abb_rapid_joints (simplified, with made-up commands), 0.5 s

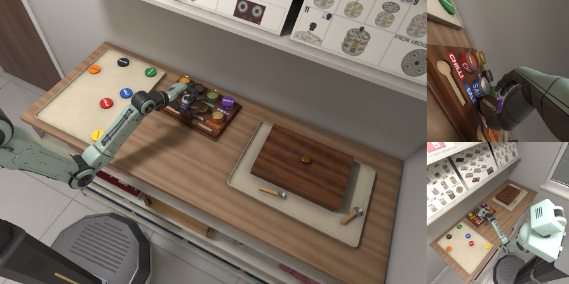R joints 23 11 108 -4 -55 -33, 665 -273 81, 29 -55 -78, 95 7 31, 65, tips 19 14 149, 31 98 150, 8 98 150, -13 49 79. Torso joints 645. Base. Camera -111 -641 1075, 53 17 -83, 38 -92 5
MoveAbsJ [23.1,11.4,107.9,-3.8,-55.2,-33.5], v10, fine, tool0;
g_MoveTo 64.5;
Set_thumb [19.2,14.4,148.6];
Set_index [30.6,98.1,149.8];
Set_middle [8.3,98.0,150.1];
Set_ring [-13.3,48.8,79.5];
Set_torso [645.1];
Set_base [0.0,0.0,0.0];

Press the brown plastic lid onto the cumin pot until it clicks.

MoveAbsJ [23.4,11.6,106.3,-4.0,-53.3,-33.3], v20, fine, tool0;
g_MoveTo 64.8;
Set_thumb [19.3,14.1,148.6];
Set_index [30.6,98.3,149.8];
Set_middle [8.2,97.3,150.0];
Set_ring [-13.3,48.8,79.6];
